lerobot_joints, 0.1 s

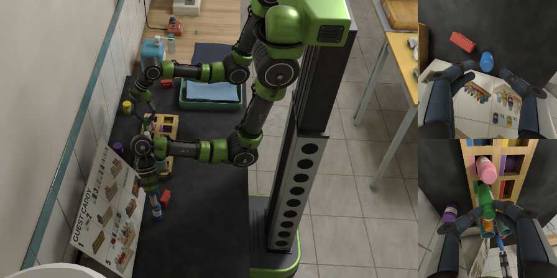R joints -13 9 95 8 -69 -166, 544 -57 134, -15 26 -95, -99 -8 13, 16, tips 0 -17 145, 12 16 147, -12 17 146. L joints 8 4 99 -41 -108 -97, 448 340 125, -9 -2 -100, -25 97 0, 43, tips 0 31 145, 12 -29 147, -12 -29 146. Torso joints 817. Base. Camera 234 1195 1416, 2 -67 -74, -100 -5 2
{"right_j1.pos": -13.2, "right_j2.pos": 8.7, "right_j3.pos": 94.8, "right_j4.pos": 7.8, "right_j5.pos": -68.9, "right_j6.pos": -165.7, "right_grip.pos": 13, "right_thumb_x.pos": 0.0, "right_thumb_y.pos": -16.6, "right_thumb_z.pos": 145.3, "right_index_x.pos": 11.5, "right_index_y.pos": 16.1, "right_index_z.pos": 146.6, "right_middle_x.pos": -11.5, "right_middle_y.pos": 17.3, "right_middle_z.pos": 146.2, "left_j1.pos": 7.9, "left_j2.pos": 4.2, "left_j3.pos": 98.9, "left_j4.pos": -41.5, "left_j5.pos": -108.1, "left_j6.pos": -97.0, "left_grip.pos": 34, "left_thumb_x.pos": 0.0, "left_thumb_y.pos": 30.6, "left_thumb_z.pos": 145.2, "left_index_x.pos": 11.5, "left_index_y.pos": -29.3, "left_index_z.pos": 146.7, "left_middle_x.pos": -11.5, "left_middle_y.pos": -29.2, "left_middle_z.pos": 146.2, "t1.pos": 816.8, "forward.pos": 0.0, "left.pos": 0.0, "turn_left.pos": 0.0}

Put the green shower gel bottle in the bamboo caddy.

{"right_j1.pos": -13.2, "right_j2.pos": 8.1, "right_j3.pos": 95.4, "right_j4.pos": 7.9, "right_j5.pos": -68.9, "right_j6.pos": -166.0, "right_grip.pos": 1, "right_thumb_x.pos": 0.0, "right_thumb_y.pos": -7.4, "right_thumb_z.pos": 142.2, "right_index_x.pos": 11.5, "right_index_y.pos": 7.8, "right_index_z.pos": 143.7, "right_middle_x.pos": -11.5, "right_middle_y.pos": 9.7, "right_middle_z.pos": 143.5, "left_j1.pos": 7.9, "left_j2.pos": 4.2, "left_j3.pos": 98.9, "left_j4.pos": -41.5, "left_j5.pos": -108.1, "left_j6.pos": -96.9, "left_grip.pos": 34, "left_thumb_x.pos": 0.0, "left_thumb_y.pos": 29.9, "left_thumb_z.pos": 145.2, "left_index_x.pos": 11.5, "left_index_y.pos": -29.2, "left_index_z.pos": 146.7, "left_middle_x.pos": -11.5, "left_middle_y.pos": -29.0, "left_middle_z.pos": 146.2, "t1.pos": 816.8, "forward.pos": 0.1, "left.pos": 0.1, "turn_left.pos": 0.0}
